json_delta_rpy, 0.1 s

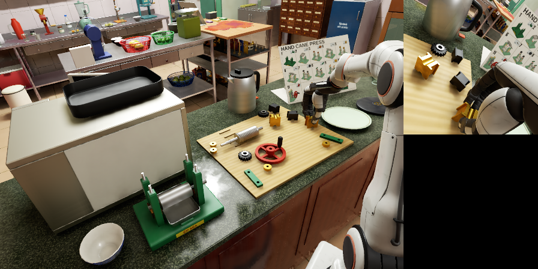R 410 -551 58, -1 0 -100, 76 -65 0, 24, tips 22 42 176, 29 87 178, 6 86 178, -18 82 173, -39 85 155. Base. Camera 124 412 626, 58 -59 -56, -75 -66 -9

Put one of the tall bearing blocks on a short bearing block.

{"arm": {"position": {"x": 0.1, "y": 0.9, "z": 9.5}, "rotation": {"roll": 0.0, "pitch": 0.0, "yaw": 0.2}, "grip": 0.07}}
